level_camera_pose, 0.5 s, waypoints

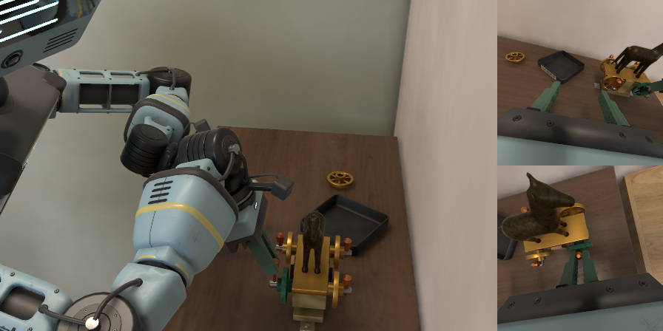R 31 650 788, 42 91 -6, -14 0 -99, 11. L -1 656 978, 90 42 -12, -14 0 -99, 72. Base. Camera 761, 0 51 86, 100 0 0
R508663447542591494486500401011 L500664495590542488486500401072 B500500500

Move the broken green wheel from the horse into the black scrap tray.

R506648437542591494486500401006 L500665488590542489486505401072
